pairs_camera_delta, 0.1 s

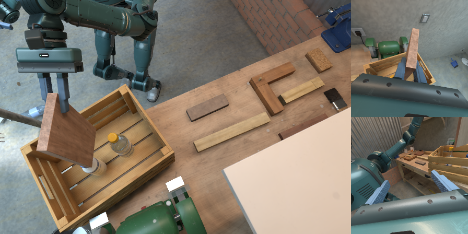R -552 -360 781, 97 21 10, -16 93 -33, 110. L -254 -22 488, 0 96 26, -100 0 -2, 20. Camera 924, -1 -33 -94

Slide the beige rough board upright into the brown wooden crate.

R: position x=+0 y=-1 z=+0 | L: position x=-6 y=-1 z=-2 rotation rx=-0.2 ry=+1.1 rz=-0.3 grip=-20
